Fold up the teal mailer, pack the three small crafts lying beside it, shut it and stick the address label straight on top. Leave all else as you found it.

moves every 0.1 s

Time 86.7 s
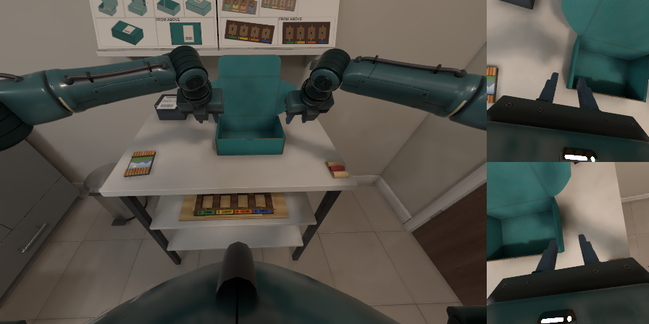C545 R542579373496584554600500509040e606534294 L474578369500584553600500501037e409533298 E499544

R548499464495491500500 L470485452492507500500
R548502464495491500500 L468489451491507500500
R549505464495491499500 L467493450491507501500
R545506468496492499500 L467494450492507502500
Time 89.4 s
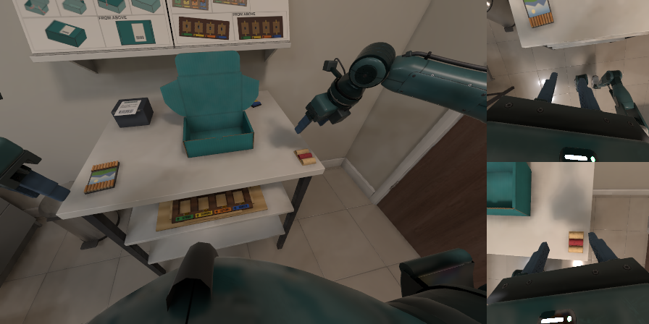C545 R547578362478588541589500546076e617537292 L418567289502598520599500489040e367534225 E487545

hold
hold
hold
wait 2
B501500501
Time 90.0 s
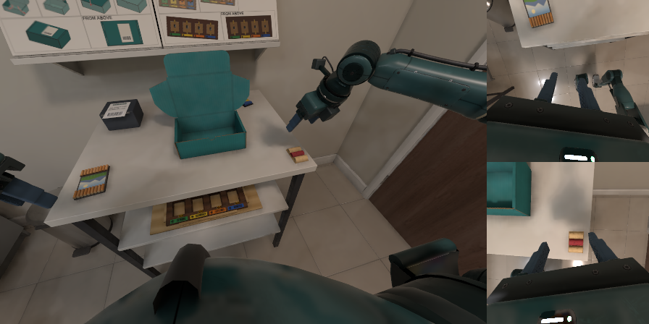C545 R543578363477588541587500549076e615537295 L416567287502598521600500491040e367534222 E486545

B509496507
B521490518
B535485529
B544481537
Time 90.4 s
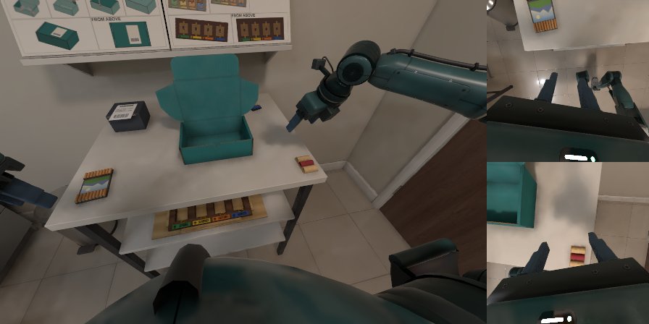C545 R543578363477588541587500549076e616537291 L416567287502598521600500491040e367534221 E486545

B549479541
B546480539
B539484533
R499499499 B527489523
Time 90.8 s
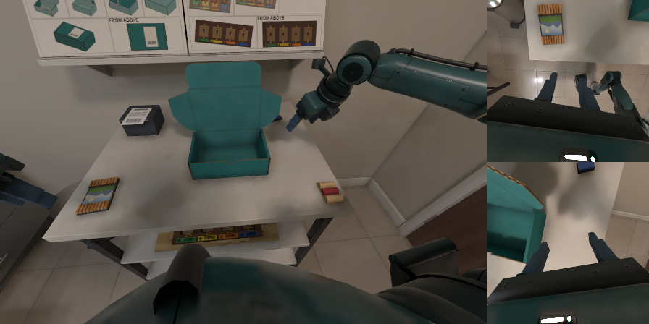C546 R543579363477589540587500549076e615537292 L416567286502598520600500491040e367534221 E486545

B512495511
R500499499501500500500
hold
hold
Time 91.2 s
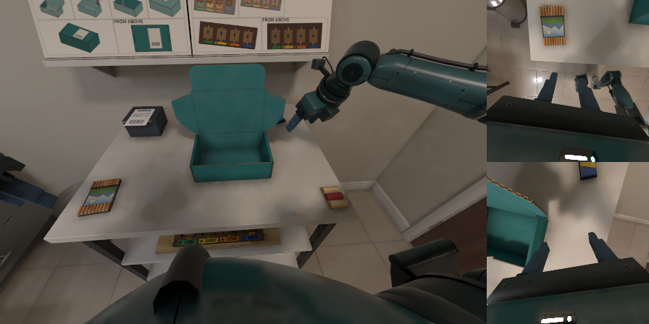C545 R543578363477588541587500549076e615537295 L416567287502598521600500491040e367534222 E486545

hold
R500500500
hold
hold
R509507523503499503500
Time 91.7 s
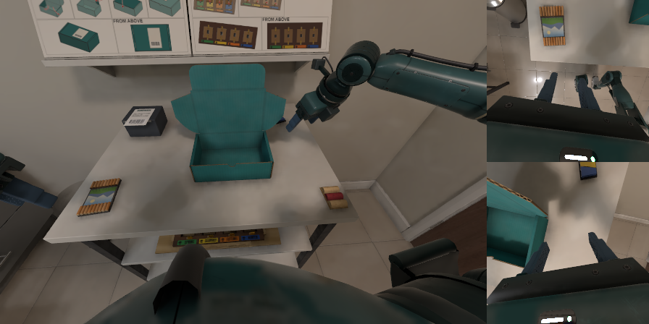C545 R543578364476588542587500549076e615537295 L416567287502598521600500491040e367534222 E486545

R517513546506499506500
R515516557508500506500
R505515559509501505500
R496514560510503505500e477507524
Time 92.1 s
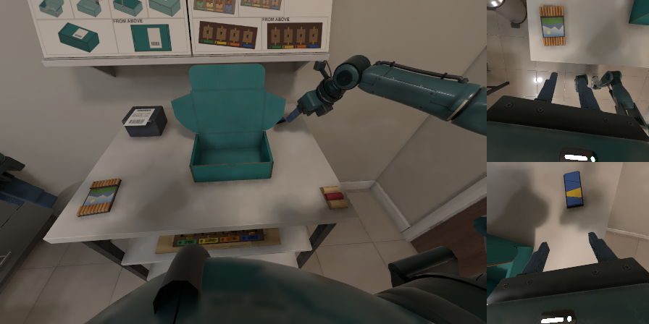C545 R548585386470581550587502549076e611541299 L416567287502598521600500491040e367534221 E486545

R489514559510505504500
R486513554509506503500
R486511546507505502500
R491506527505503501500
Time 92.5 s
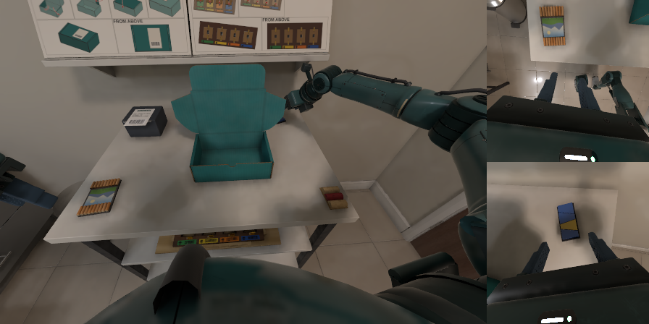C545 R542591410471573562591501542076e598545310 L416567287502598520600500491040e367534221 E486545

R497501509
hold
hold
hold
R493516514
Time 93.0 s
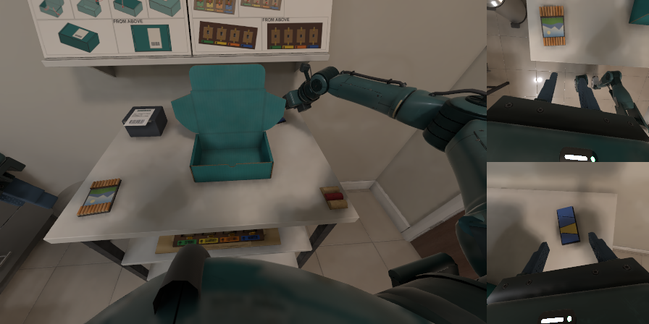C545 R542591411471572563591500542076e596546311 L416567287502598521600500491040e367534221 E486545

R487532527
R486535527
R490528522
R492521516
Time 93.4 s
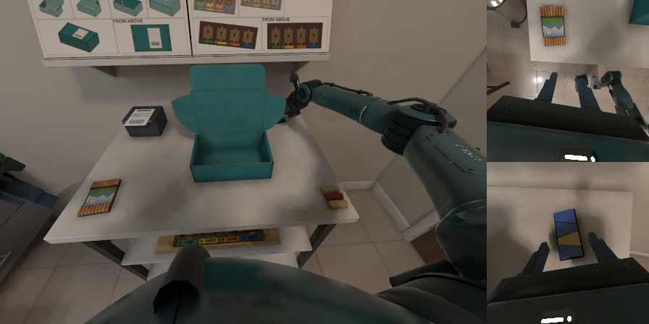C545 R537604422471572563591500542076e581554318 L416567287502598521600500491040e367534221 E486545

R494517512
R497508507
R499504502
hold
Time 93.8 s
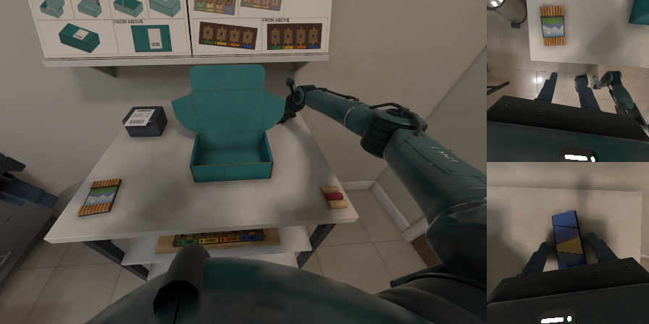C545 R536608425471572563591501542076e574556320 L416567287502598521600500491040e367534222 E486545

hold
R500501501
R500499501500501499492
hold
R499499501500500500492
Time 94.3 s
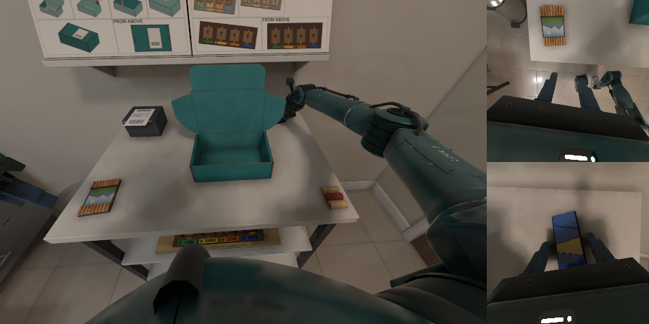C545 R536607425471572563591500541068e574556319 L416567287502598520600500491040e367534221 E486545

R500500500500500500492
R500500500
R500500500500500500492
hold
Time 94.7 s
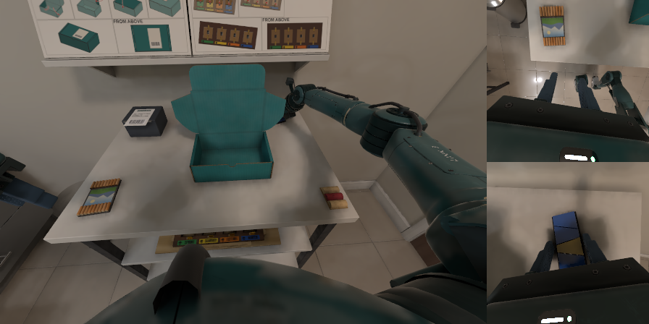C545 R536607425471572563591500541052e574556320 L416567287502598521600500491040e367534221 E486545

R500500500500500500492
hold
R500500500500500500492
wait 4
R501500499
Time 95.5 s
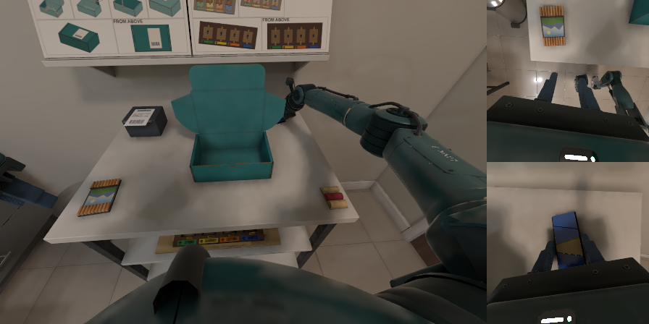C545 R536607425471572563591500541051e574556319 L416567287502598521600500491040e367534221 E486545

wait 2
R499500500
hold
R499498500
R500489499
